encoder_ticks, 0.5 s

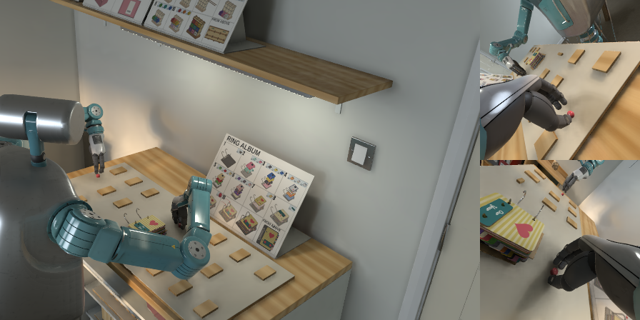R joints 71 24 -55 87 75 -73 -26, 556 -47 27, 0 0 -100, 26 97 0, 23, tips 15 28 125, 23 66 125, 6 66 125. L joints 94 57 -84 52 122 -99 -108, 513 435 50, -1 1 -100, 26 97 0, 21, tips 15 -29 124, 24 -65 125, 6 -66 125. Torso joints 214. Base. Camera -363 -1175 1005, 65 62 -44, 71 -70 8
2851,2321,1423,3038,2897,1218,1755,23,15,28,125,23,66,125,6,66,125,3112,2698,1092,2643,3432,922,815,21,15,-29,124,24,-65,125,6,-66,125,214,0,0,2048

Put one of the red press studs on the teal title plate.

2851,2320,1423,3038,2897,1218,1755,10,15,36,125,23,60,125,6,59,125,3112,2698,1092,2644,3432,922,815,23,15,-28,124,24,-66,125,6,-66,125,214,0,0,2048
